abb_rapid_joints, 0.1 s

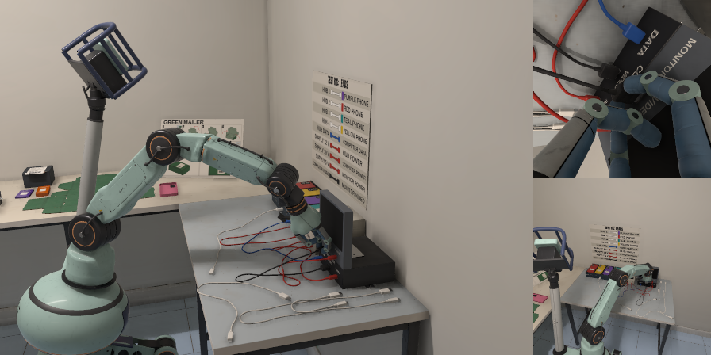R joints 30 27 71 27 50 -45, 620 -272 81, 45 2 -89, 89 5 45, 24, tips 0 28 100, 15 2 141, -16 3 141. Torso joints 74. Base. Camera 170 -1496 710, 22 93 -30, 97 -24 -2
MoveAbsJ [30.3,26.7,71.4,26.9,49.6,-45.2], vmax, fine, tool0;
g_MoveTo 23.6;
Set_thumb [0.0,28.1,100.4];
Set_index [15.1,2.1,140.5];
Set_middle [-15.7,3.2,140.9];
Set_torso [73.7];
Set_base [0.0,0.0,0.0];

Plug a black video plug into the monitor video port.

MoveAbsJ [30.5,26.9,71.0,27.8,50.0,-45.5], vmax, fine, tool0;
g_MoveTo 8.9;
Set_thumb [0.0,28.0,101.0];
Set_index [4.1,3.0,136.5];
Set_middle [-3.8,2.8,136.0];
Set_base [0.2,0.0,0.0];
